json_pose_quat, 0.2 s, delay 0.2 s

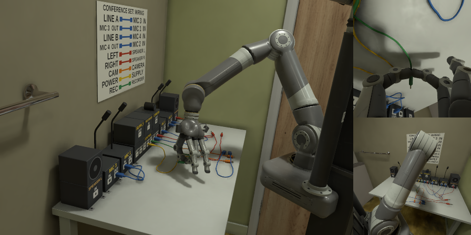R 368 354 49, -16 18 -97, -99 2 17, 0, tips 0 -13 158, 30 95 176, 0 7 161, -30 95 176. Camera -430 1059 574, 74 -60 -30, -61 -79 7
{"arm": {"position": [0.368, 0.354, 0.049], "rotation": [0.003, -0.689, 0.714, 0.120], "gripper": 0.000, "thumb": [0.000, -0.013, 0.158], "index": [0.030, 0.095, 0.176], "middle": [0.000, 0.007, 0.161], "ring": [-0.030, 0.095, 0.176]}}

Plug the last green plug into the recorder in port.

{"arm": {"position": [0.384, 0.354, 0.053], "rotation": [0.037, -0.452, 0.884, 0.114], "thumb": [0.000, 0.006, 0.146], "middle": [0.000, -0.022, 0.139]}}
